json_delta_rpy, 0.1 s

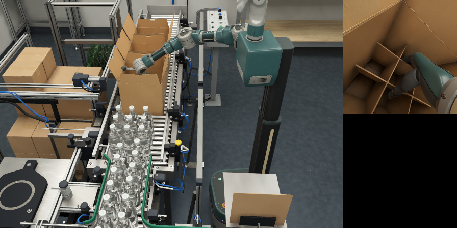R 626 -389 142, 4 13 -99, -12 -98 -13, 96, tips 15 -12 123, 21 104 125, 4 106 126, -13 107 122, -28 105 102. Base. Camera 522 1422 1436, -3 -76 -65, -100 7 -3

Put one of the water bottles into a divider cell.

{"arm": {"position": {"x": 0.9, "y": 0.6, "z": 11.0}}}
